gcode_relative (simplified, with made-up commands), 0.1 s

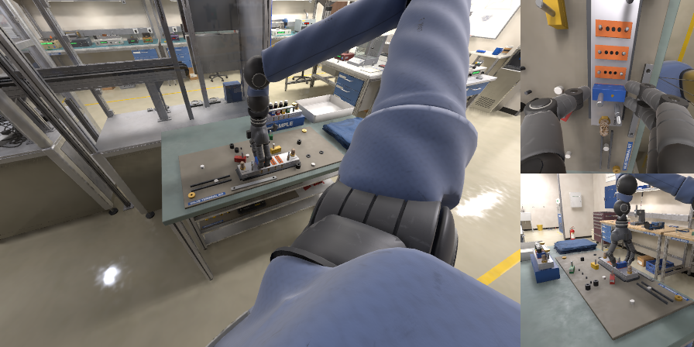R 529 -528 72, 0 0 -100, -90 44 0, 57, tips 0 -39 176, 15 40 178, -15 41 178. Base. Head -48 44. Camera 109 -69 586, 48 -53 -70, -74 -67 0

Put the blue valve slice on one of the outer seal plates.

G91 G1 X0.0 Y0.0 Z0.0 A0.0 B0.0 C0.0 S61.8
M100 (middle) 0.0 -2.0 0.0
